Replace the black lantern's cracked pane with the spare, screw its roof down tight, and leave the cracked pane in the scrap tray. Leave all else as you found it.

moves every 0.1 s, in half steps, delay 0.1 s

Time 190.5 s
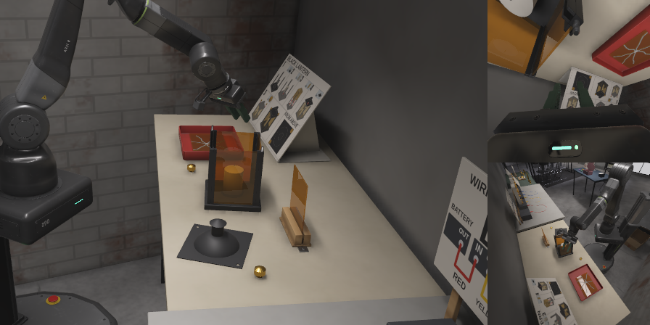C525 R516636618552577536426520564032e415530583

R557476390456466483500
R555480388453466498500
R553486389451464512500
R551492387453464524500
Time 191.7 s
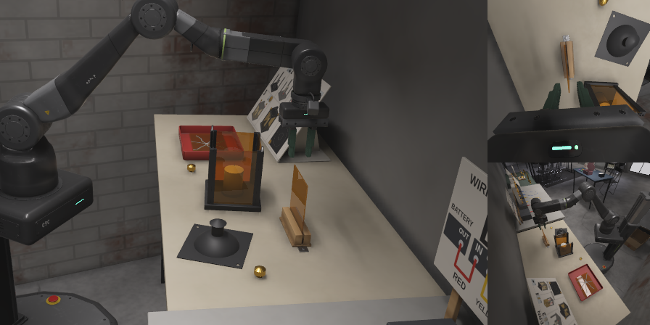C525 R549636550500600501402500482032e459562566

R500518498
R498510500
hold
hold
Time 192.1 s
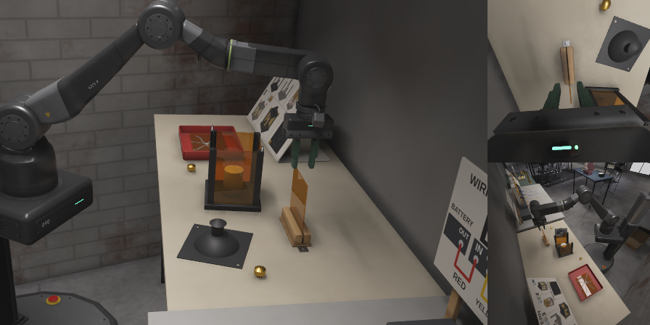C525 R550640550500600500402500482032e460563566

hold
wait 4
R496514500
R496530500
R498538498500498500500
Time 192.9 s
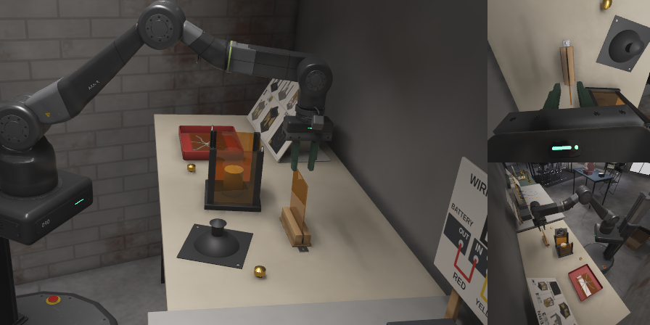C525 R549644550500600500402500482032e461564566

R498538498
R496536499
R496530500
R498516500
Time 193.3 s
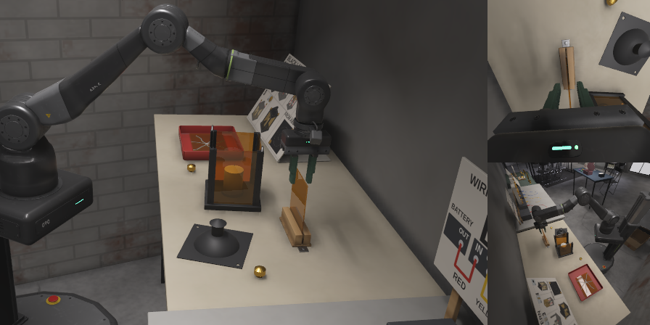C525 R549652550500600500402500481032e462566566

hold
hold
R498498498500498500468
hold
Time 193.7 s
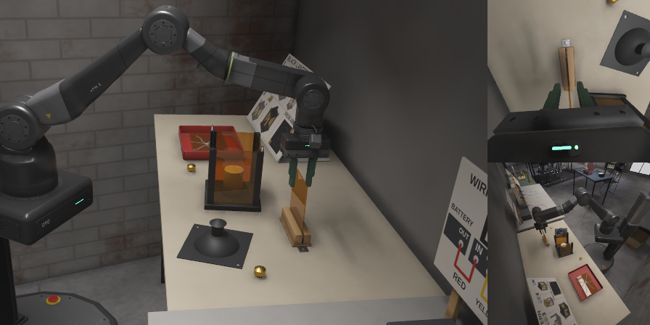C525 R549652550500600500402500481032e462566566

hold
hold
hold
hold
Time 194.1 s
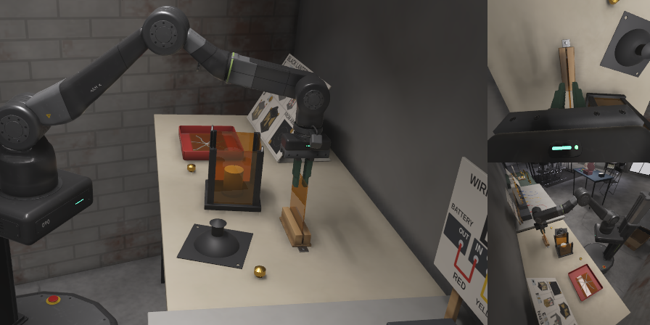C525 R550653550500600500402500481003e462566566

hold
R494498499500500500500
hold
hold
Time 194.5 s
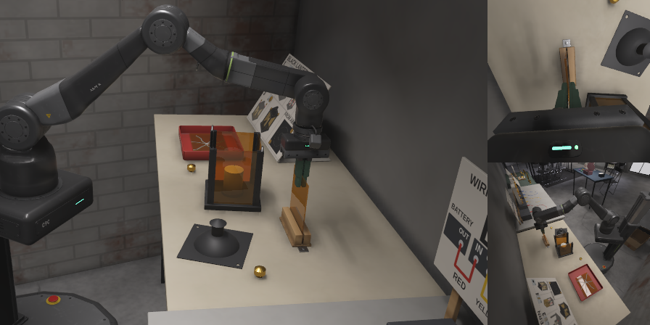C525 R550653550501600500402501482003e462565566

hold
R496476499
R496454499
R494438501
R494432501
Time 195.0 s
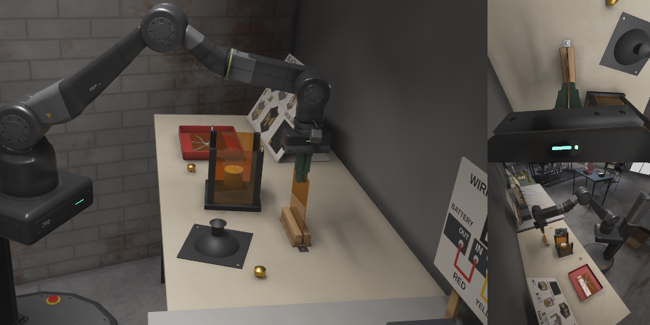C525 R550646550501600500402501481003e460563566

R490412503500502502500
R487396508
R476388515500504500500
R464390522500504498500
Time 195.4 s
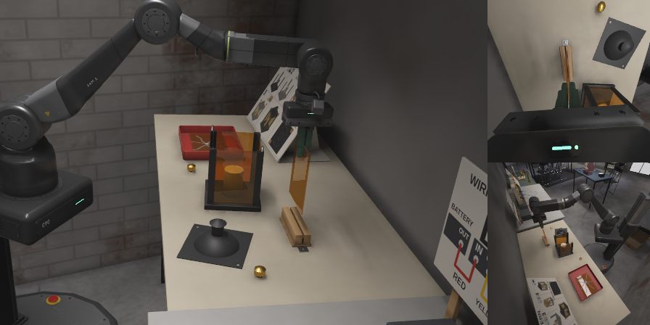C525 R547626551500600500402500483003e455557567

R452398532500506498500
R440408538500506500500
R431420545500506502500
R424430552502506502500
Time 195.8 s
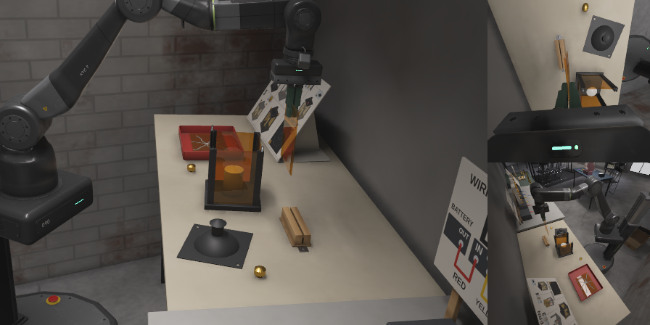C525 R536605559501600500401500487003e442544571

R417444559502506500500
R411454561500506500500
R407468564500506500500
R405482564500506500500
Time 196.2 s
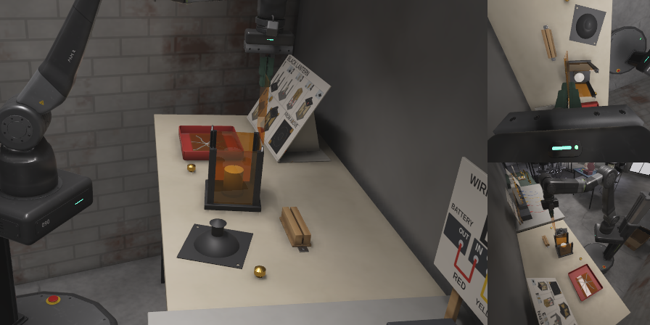C525 R518594572501600500400501492003e422532575

R405498564
R407512562500504502500
R422530552
R442544539
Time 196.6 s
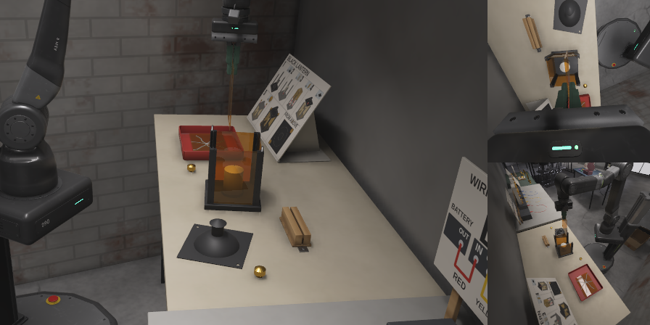C525 R498595586500600500400500495003e405526576

R466540522
R487528508
R496516500
R498508498
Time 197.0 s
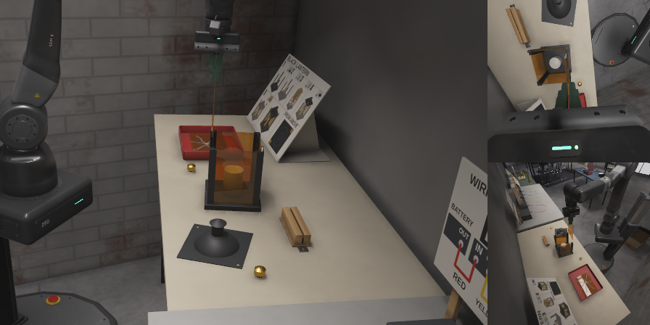C525 R492604591500600500400500495003e402525577

hold
hold
R500498498
hold
hold
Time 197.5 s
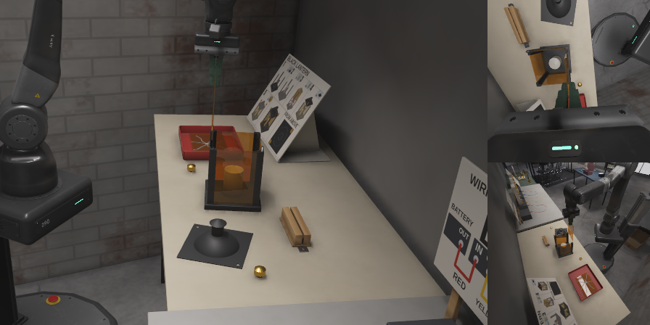C525 R492604591500600500400500495003e403525577

hold
R498506498
R498516498
R498520498
R498518498
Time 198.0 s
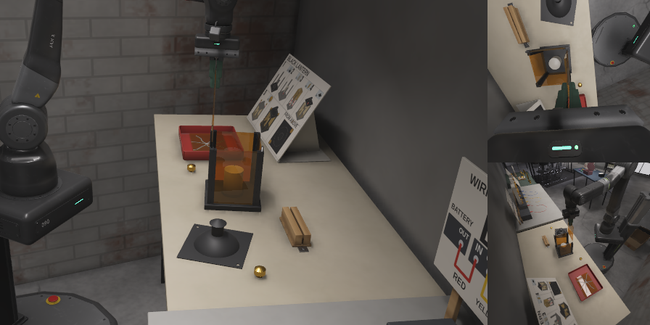C525 R492607590500600500400500495003e403525577

R498516498
R498516498
R498508498
hold
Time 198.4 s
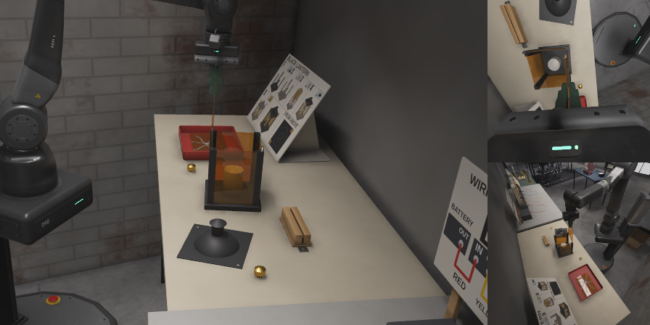C525 R492611590500600500400500495003e404526577

hold
R498520498
R498544498
R498560500
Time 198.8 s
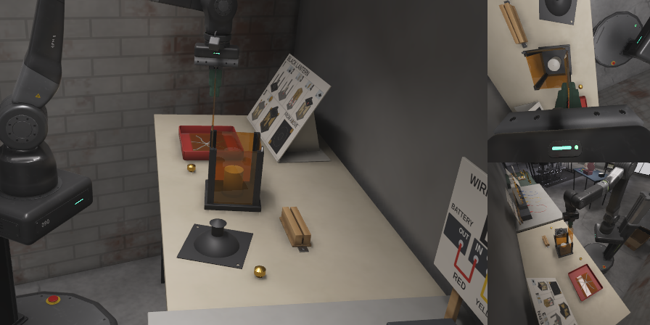C525 R492614590500600500400500495003e406526578

R498566500
R498568498
R498568498
R498568498
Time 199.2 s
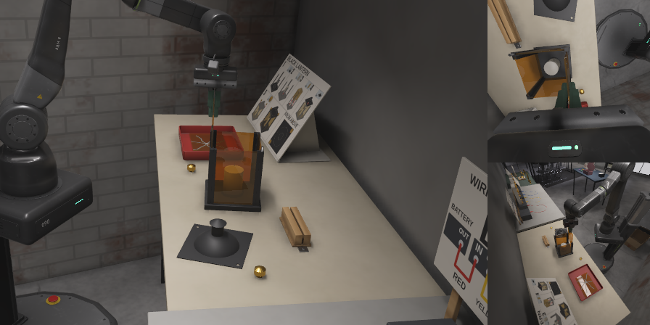C525 R492630590500600500400500495003e411528580

R498568498
R498566498
R498560500
R498542500
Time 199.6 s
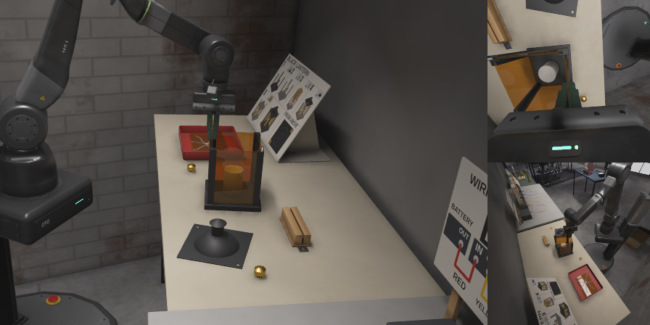C525 R492645590500600500400500495003e419532582

R498524498
R498510498
R498502498
hold
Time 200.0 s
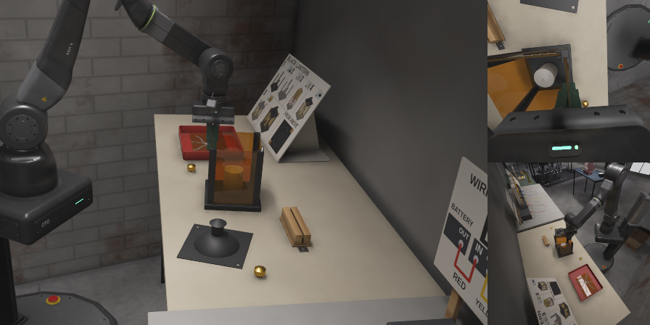C525 R492650590500600500400500495003e421533583

hold
R498500498500500500529
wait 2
R498500500
hold
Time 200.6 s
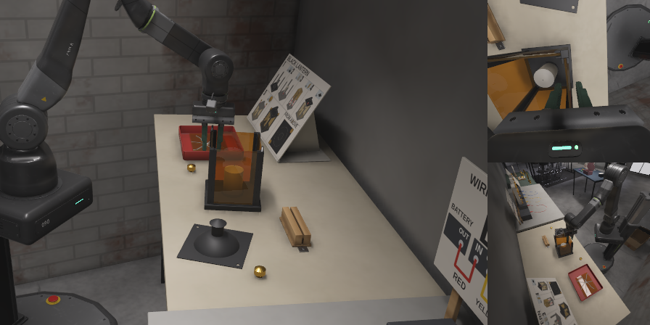C525 R492650590500600500400500495032e421533583

hold
R498498498
hold
hold
R498476498
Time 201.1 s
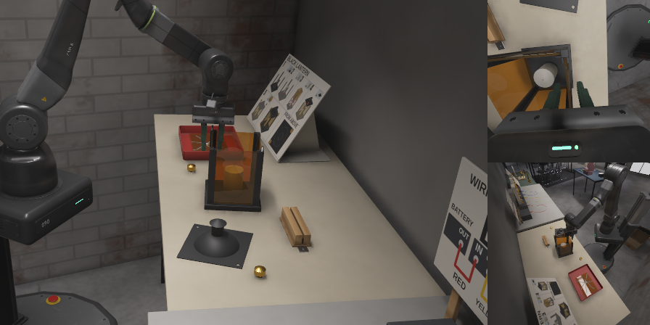C525 R492650590500600500400500495032e421533583

R498454496502502498534
R495440489501506496500
R493438475501516494500
R486456439504534485500
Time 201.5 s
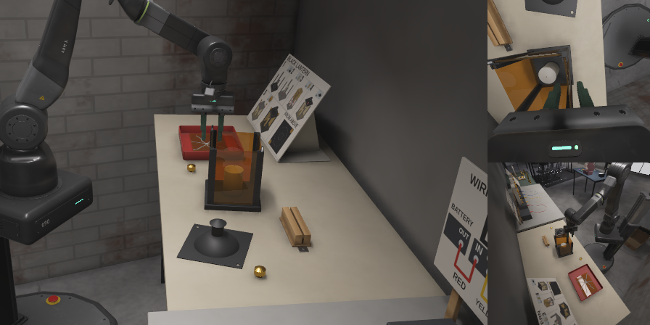C525 R491639588503600501400503501052e413529579

R480478406507552477500
R479496394513566472500
R481508396518572470500
R484518399522574469500
